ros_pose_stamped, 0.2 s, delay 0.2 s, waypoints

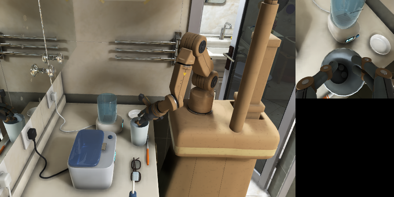R 331 63 978, 54 -48 -70, -48 -85 21, 21, tips 0 -18 122, 10 17 123, -10 18 123. Camera 352 974 1608, -5 -86 -50, -100 3 5
pose: {position: {x: 0.3310, y: 0.0630, z: 0.9783}, orientation: {x: 0.899, y: -0.197, z: 0.340, w: 0.191}}
gripper: {position: 0.0215}
thumb: {thumb_x: 0.0000, thumb_y: -0.0184, thumb_z: 0.1223}
index: {index_x: 0.0097, index_y: 0.0173, index_z: 0.1229}
middle: {middle_x: -0.0097, middle_y: 0.0177, middle_z: 0.1230}

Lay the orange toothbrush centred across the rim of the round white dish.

pose: {position: {x: 0.3418, y: 0.0927, z: 1.0183}, orientation: {x: 0.913, y: -0.136, z: 0.372, w: 0.102}}
gripper: {position: 0.0211}
thumb: {thumb_x: 0.0000, thumb_y: -0.0178, thumb_z: 0.1223}
index: {index_x: 0.0097, index_y: 0.0168, index_z: 0.1229}
middle: {middle_x: -0.0097, middle_y: 0.0183, middle_z: 0.1239}
